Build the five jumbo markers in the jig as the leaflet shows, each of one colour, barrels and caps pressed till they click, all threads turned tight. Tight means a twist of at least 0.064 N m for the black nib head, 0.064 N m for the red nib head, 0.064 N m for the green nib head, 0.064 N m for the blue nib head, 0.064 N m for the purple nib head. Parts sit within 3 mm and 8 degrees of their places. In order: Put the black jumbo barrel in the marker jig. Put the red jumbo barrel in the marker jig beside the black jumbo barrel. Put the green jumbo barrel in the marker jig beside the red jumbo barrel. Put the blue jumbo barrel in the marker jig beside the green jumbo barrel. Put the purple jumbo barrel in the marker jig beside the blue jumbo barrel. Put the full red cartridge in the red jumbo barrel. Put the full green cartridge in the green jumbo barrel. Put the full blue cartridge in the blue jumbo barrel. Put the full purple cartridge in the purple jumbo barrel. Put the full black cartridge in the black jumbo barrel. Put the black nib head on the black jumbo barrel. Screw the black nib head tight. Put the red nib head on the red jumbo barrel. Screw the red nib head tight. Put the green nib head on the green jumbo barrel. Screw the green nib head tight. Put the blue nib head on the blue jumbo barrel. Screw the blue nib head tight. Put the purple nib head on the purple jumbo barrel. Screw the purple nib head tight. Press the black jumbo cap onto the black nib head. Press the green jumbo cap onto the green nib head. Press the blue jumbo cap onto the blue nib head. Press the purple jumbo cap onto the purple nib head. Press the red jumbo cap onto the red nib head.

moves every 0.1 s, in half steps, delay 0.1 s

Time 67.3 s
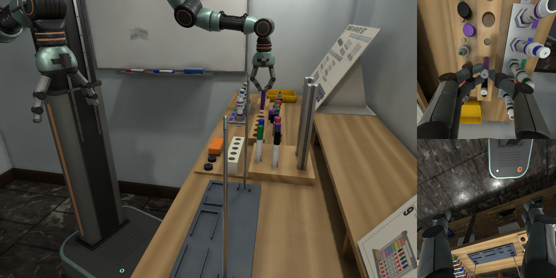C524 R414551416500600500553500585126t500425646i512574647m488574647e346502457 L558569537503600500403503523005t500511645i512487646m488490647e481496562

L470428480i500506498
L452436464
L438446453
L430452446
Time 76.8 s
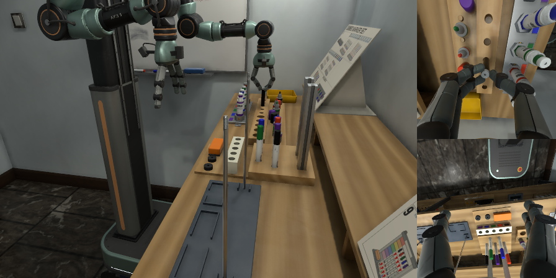C524 R474551441500600500530500595126t500425646i512574647m488574647e399503464 L561572549503600499403503523006t500512645i512489646m488491646e483510573

L497450503
L494430513
L487428528
L478430547
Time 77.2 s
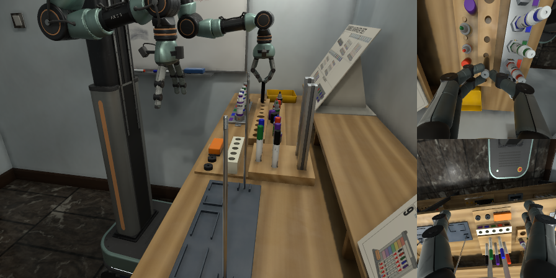C524 R474551441500600500530500595126t500425646i512574647m488574647e399503464 L560561551504600499403504522006t500512645i512489646m488491646e482509575

L473440563
L471446572
L469452574
L463464566
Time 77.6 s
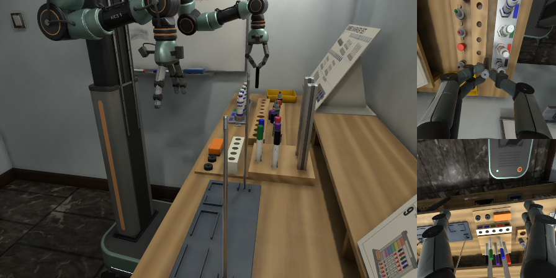C524 R474551441500600500530500595126t500425646i512574647m488574647e399503464 L554549565504600499403504523006t500512645i512489646m488491646e481506593

L459476552
L462490533
L466500518
L479502506
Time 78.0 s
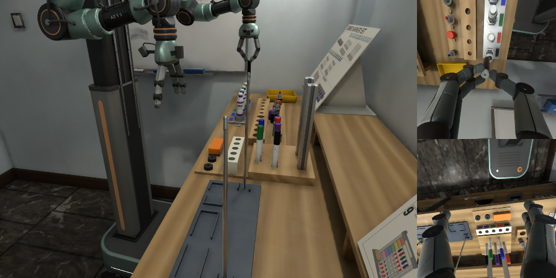C524 R474551442500600500530500595126t500425646i512574647m488574647e399503464 L546545575504600499403504523006t500512645i512489646m488491646e477496615

hold
L498498499
hold
L500500500
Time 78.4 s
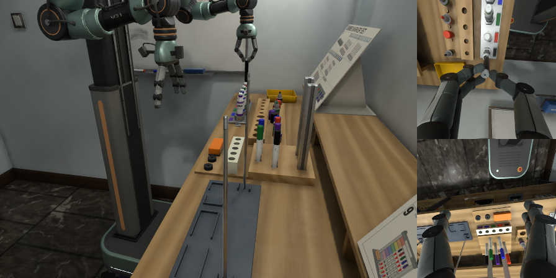C524 R474551441500600500530500595126t500425646i512574647m488574647e399503464 L545545575503600499403504523006t500512645i512489646m488491646e476493618

L501506498
L501514498
L501524498
L500536500
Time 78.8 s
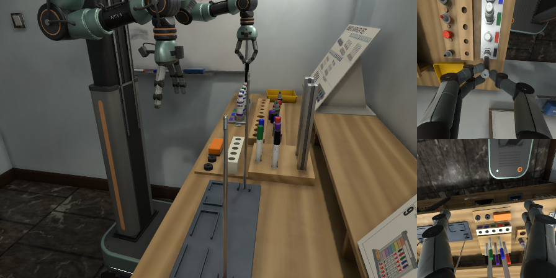C524 R474551441500600500530500595126t500425646i512574647m488574647e399503464 L545548575503600499403504523006t500512645i512489646m488491646e475495617

L497556500
L497572500
L499570502
L499558502
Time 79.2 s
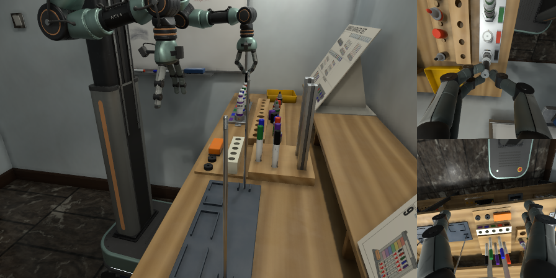C524 R474551441500600500530500595126t500425646i512574647m488574647e399503464 L545561575503600499403503523006t500512645i512489646m488491646e472499610

L497542500
L497524500
L500510500
L500500500
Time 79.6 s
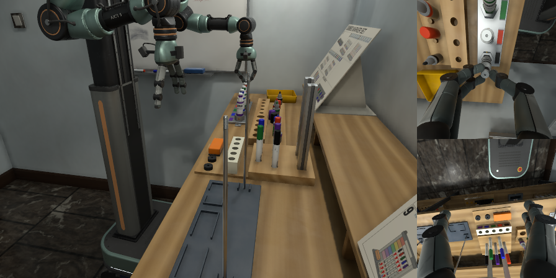C524 R474551441500600500530500595126t500425646i512574647m488574647e399503464 L545569576503600499403503523005t500512645i512489646m488491646e470502605

hold
hold
L497498500500498500500t500497499i500504499m500503499
L498496499500496500500t500499500i500501500m500501500
L498490499t500502500i500498500m500498500
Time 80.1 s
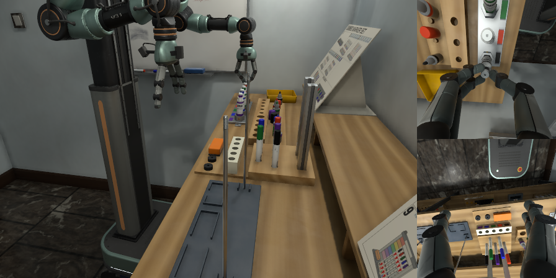C524 R474551441500600500530500595126t500425646i512574647m488574647e399503464 L545569576503600499403503522006t500513645i512489646m488491646e470502605

L500482500t500503500i500497500m500497500
L500464500t500504500i500496500m500496500
L507452498t500508500i500491500m500490500
L535468493t500515500i500484500m500482500
